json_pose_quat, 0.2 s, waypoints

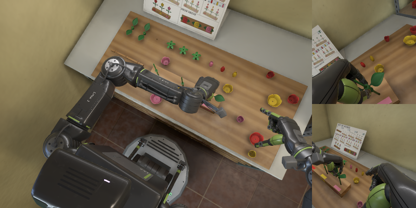R 419 -318 278, -9 53 -84, 95 30 8, 72, tips 15 -12 123, 16 105 124, 6 44 74, -10 40 66, -22 39 60. L 483 -125 148, 0 -13 -99, -100 4 -1, 1, tips 15 -35 125, 16 -58 126, 7 -45 65, -10 -42 58, -22 -41 52. Base. Camera 231 -142 1017, 12 22 -97, 49 -86 -14
{"right": {"position": [0.419, -0.318, 0.278], "rotation": [0.199, -0.560, -0.780, -0.195], "gripper": 0.072, "thumb": [0.015, -0.012, 0.123], "index": [0.016, 0.105, 0.124], "middle": [0.006, 0.044, 0.074], "ring": [-0.010, 0.040, 0.066], "little": [-0.022, 0.039, 0.060]}, "left": {"position": [0.483, -0.125, 0.148], "rotation": [0.043, 0.693, -0.718, 0.048], "gripper": 0.001, "thumb": [0.015, -0.035, 0.125], "index": [0.016, -0.058, 0.126], "middle": [0.007, -0.045, 0.065], "ring": [-0.010, -0.042, 0.058], "little": [-0.022, -0.041, 0.052]}, "base": [0.000, 0.000, 0.000]}

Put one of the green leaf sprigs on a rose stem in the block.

{"right": {"position": [0.419, -0.318, 0.277], "index": [0.016, 0.106, 0.124], "little": [-0.021, 0.039, 0.059]}, "left": {"position": [0.482, -0.124, 0.135], "thumb": [0.016, -0.042, 0.123], "index": [0.017, -0.052, 0.124], "middle": [0.007, -0.045, 0.064], "ring": [-0.010, -0.041, 0.058], "little": [-0.021, -0.041, 0.053]}}
